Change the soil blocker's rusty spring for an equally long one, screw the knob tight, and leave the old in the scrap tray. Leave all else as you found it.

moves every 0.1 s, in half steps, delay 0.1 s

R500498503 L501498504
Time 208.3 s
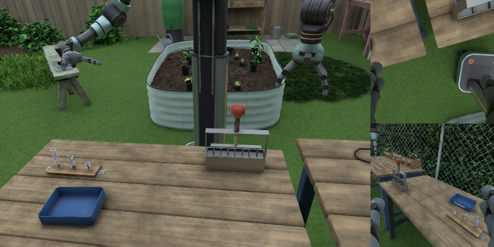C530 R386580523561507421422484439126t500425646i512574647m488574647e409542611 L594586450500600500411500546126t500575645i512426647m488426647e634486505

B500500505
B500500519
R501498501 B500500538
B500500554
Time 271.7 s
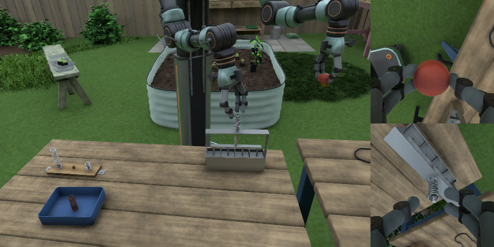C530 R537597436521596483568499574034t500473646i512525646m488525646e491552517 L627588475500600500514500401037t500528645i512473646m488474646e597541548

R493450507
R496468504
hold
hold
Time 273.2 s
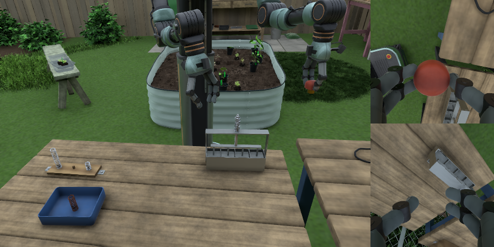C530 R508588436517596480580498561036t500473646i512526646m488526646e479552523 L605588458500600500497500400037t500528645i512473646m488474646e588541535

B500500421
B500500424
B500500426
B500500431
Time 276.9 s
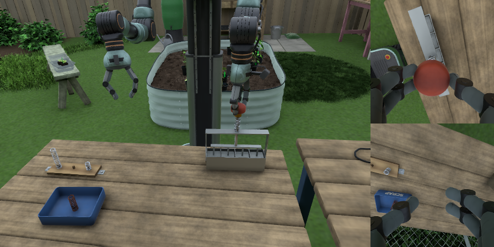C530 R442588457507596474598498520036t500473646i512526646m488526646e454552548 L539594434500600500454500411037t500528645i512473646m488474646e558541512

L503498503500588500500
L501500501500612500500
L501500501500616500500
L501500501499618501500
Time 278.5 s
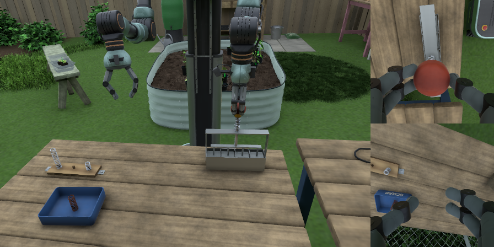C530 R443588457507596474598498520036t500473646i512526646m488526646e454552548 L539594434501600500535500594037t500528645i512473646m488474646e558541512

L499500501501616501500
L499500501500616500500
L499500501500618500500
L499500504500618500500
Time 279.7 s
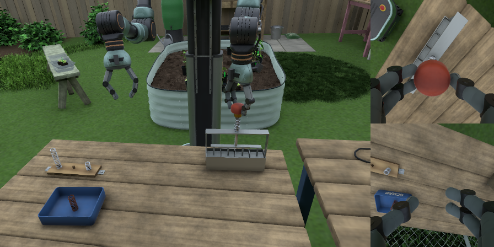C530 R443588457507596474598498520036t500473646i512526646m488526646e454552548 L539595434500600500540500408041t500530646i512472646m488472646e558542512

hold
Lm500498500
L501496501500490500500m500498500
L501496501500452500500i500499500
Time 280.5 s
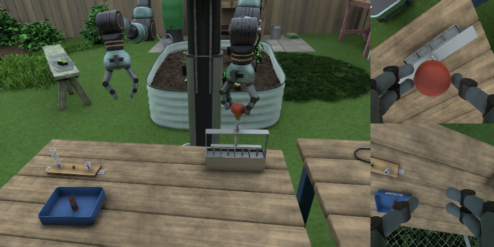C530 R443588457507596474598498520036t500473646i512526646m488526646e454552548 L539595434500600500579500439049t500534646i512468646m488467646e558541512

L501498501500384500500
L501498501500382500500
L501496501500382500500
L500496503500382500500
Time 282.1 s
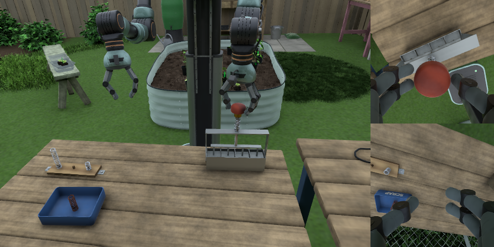C530 R443588457507596474598498520036t500473646i512526646m488526646e454552548 L539595434499600500411499546049t500534646i512468646m488467646e558541512

L500498503500382500500
L500498503500384500500
L503498503500384500500t500496500i500504500m500504500
L500498503500384500500t500495500m500505500
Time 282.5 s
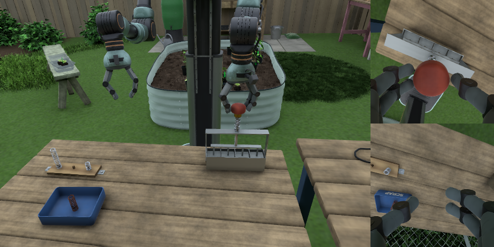C530 R443588457507596474598498520036t500473646i512526646m488526646e454552548 L539594434500600500407500464049t500534646i512468646m488467646e558541512

L500498503500392500500t500495500i500504500
L500498503500430500500t500495500i500504500m500505500
Lt500499500i500504500m500505500
Lt500499499i500500501m500501500
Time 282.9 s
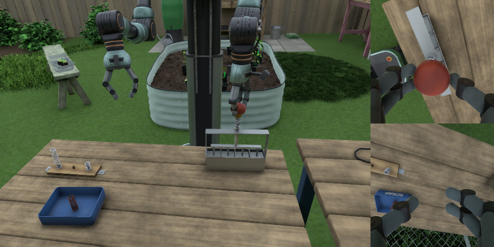C530 R443588457507596474598498520036t500473646i512526646m488526646e454552548 L539595434500600500452500412041t500530646i512471646m488472646e558541512

Lt500492498i500504499m500504499
L501498501500508500500t500485496i500509498m500509498
L501498501500546500500t500481494i500513496m500512496
L503498503500588500500m500512497
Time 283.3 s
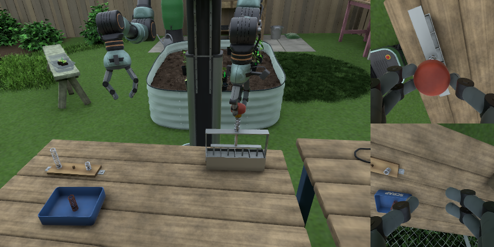C530 R442588457507596474598498520036t500473646i512526646m488526646e454552548 L539595434500600500452500412039t500529645i512472646m488473646e558541512

L503498503499612501500t500482495i500514497m500514497
L503498503499616501500m500513497
L501498501500618500500
L501498501499616499500
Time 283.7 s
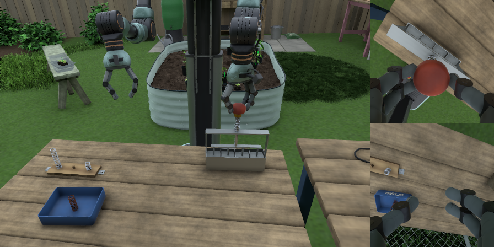C530 R442588457507596474598498520036t500473646i512526646m488526646e454552548 L539595434500600500406500465037t500528645i512473646m488473646e558542512

L501498501500618500500
L501498501500616500500
L501498501500618500500
L501498501499616501500
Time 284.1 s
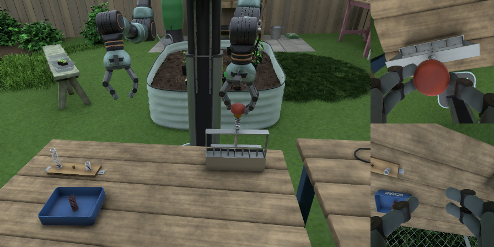C530 R442588457507596474598498520036t500473646i512526646m488526646e454552548 L539595434500600500411500545037t500528645i512473647m488473646e558541512

L500498503500616500500
L500498503500618500500
L499498501500618500500
L499498501500616500500
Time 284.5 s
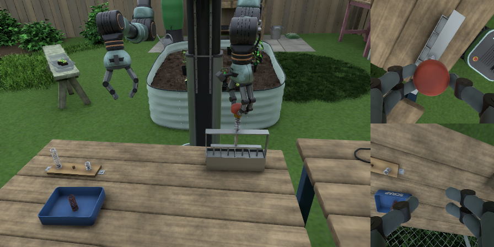C530 R443588457507596474598498520036t500473646i512526646m488526646e454552548 L539595434500600500474500596037t500528645i512473647m488473646e558542512

L499498501500616500500
L499498501500616500500
L497498503500616500500
L497498503500614500500
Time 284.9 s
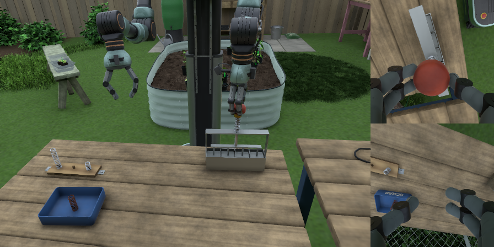C530 R443588457507596474598499520036t500473646i512526646m488526646e454552548 L539595434500600500554500584037t500528645i512473647m488473646e558541512

L497498503500618500500
L497498503500618500500
L499498504500618500500
L499498504500616500500
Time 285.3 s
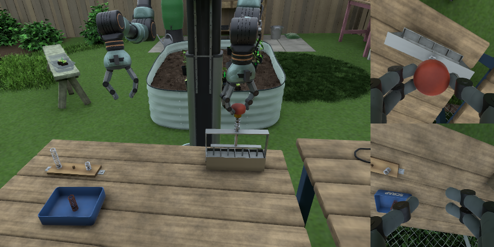C530 R443588457507596474598499520036t500473646i512526646m488526646e454552548 L539595434500600500598500517037t500528645i512473647m488474646e558542512

L499498504500616500500
L499498504500616500500t500486496i500510497m500510497
L500498503500618500500t500495499i500503499m500503499
L500498503500610500500t500501500i500499500m500499500
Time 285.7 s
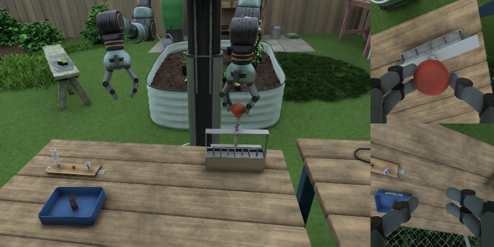C530 R443588457507596474598498520036t500473646i512526646m488526646e454552548 L539595434500600500579500439038t500528645i512473647m488474646e558542512

L500498503500572500500t500502500i500498500m500498500
Lt500503500i500497500m500497500
Lt500504500i500496500m500496500
L500498503499500499500t500504500i500496500m500496500
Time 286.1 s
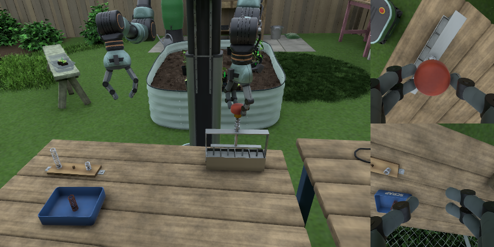C530 R442588457507596474598498520036t500473646i512526646m488526646e454552548 L539595434500600500538500408043t500531646i512471647m488471647e558542512

hold
L501498501500500500500t500501500m500498500
hold
hold
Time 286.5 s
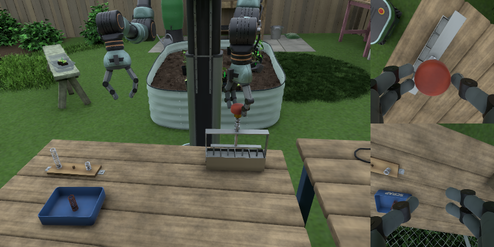C530 R442588457507596474598498520036t500473646i512526646m488526646e454552548 L539595434500600500538500407050t500534646i512467647m488468647e558542512

L500498503500454500500
L500498503500408500500
L500498503500386500500
L500496503500384500500
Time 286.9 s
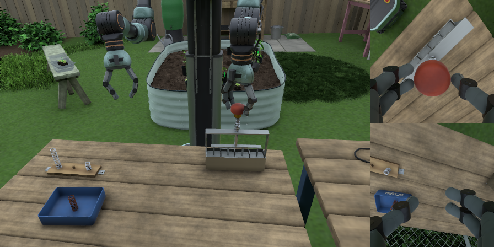C530 R443588457507596474598498520036t500473646i512526646m488526646e454552548 L539595434500600500565500424050t500534646i512467647m488467646e558541512

L501496501500382500500
L501498501500382500500
L503498503500382500500
L500498503500384500500
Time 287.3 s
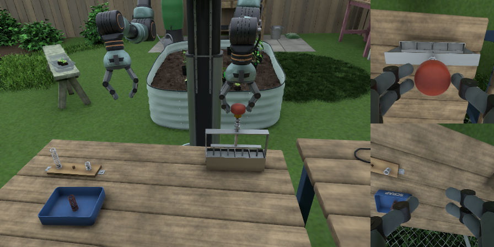C530 R443588457507596474598498520036t500473646i512526646m488526646e454552548 L539595434500600500600500496050t500534646i512467647m488467646e558541512

L500498503500386500500
L500498503500384500500
L500498503500382500500
L501498501500384500500
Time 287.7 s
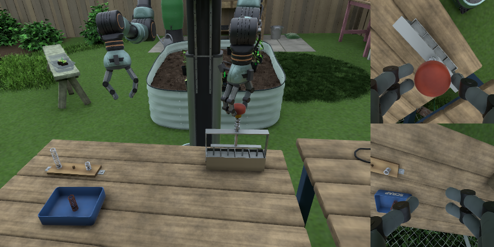C530 R443588457507596474598498520036t500473646i512526646m488526646e454552548 L539595434500600501570500571050t500534646i512467647m488467646e558541512

L501498501500382500500
L501496501500384500500
L501496504500384500500
L500498503499384499500
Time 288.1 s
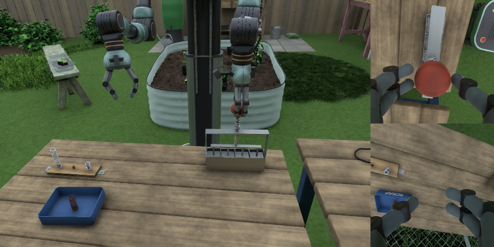C530 R443588457507596474598498520036t500473646i512526646m488526646e454552548 L539595434500600501494499600050t500534646i512467647m488467646e558541511

L500500503499384499500
L500498503500384500500
L500498503499384501500
L501498501500384500500
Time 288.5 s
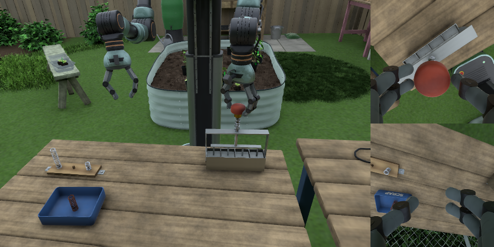C530 R443588457507596474598498520036t500473646i512526646m488526646e454552548 L539595434500600500422500563050t500534646i512467647m488467646e558541512

L501498504500386500500
L501496504500384500500
L500498503500384500500
L500498503500384500500t500496500i500504500m500504500
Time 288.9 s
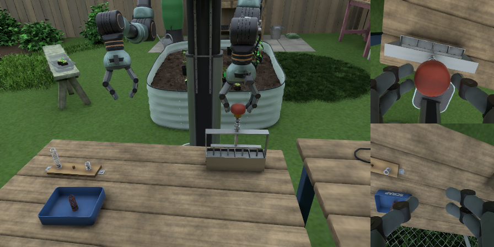C530 R443588457507596474598498520036t500473646i512526646m488526646e454552548 L539595434500600500401500485050t500534646i512467647m488467646e558542512

L501498501500384500500t500495500i500505500m500505500
L501498501500390500500t500495500
L501498501500430500500t500495500i500505500m500505500
L500498503500472500500t500500499i500505500m500505500
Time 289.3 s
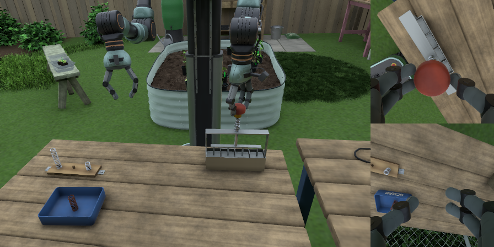C530 R443588457507596474598498520036t500473646i512526646m488526646e454552548 L539595434500600500443500418042t500531646i512471647m488471647e558542512

Lt500499500i500501500m500501500
Lt500492498i500504499m500505499
L500498503500508500500t500484496i500509497m500509497
L500498503500546500500t500480494i500513496m500513496
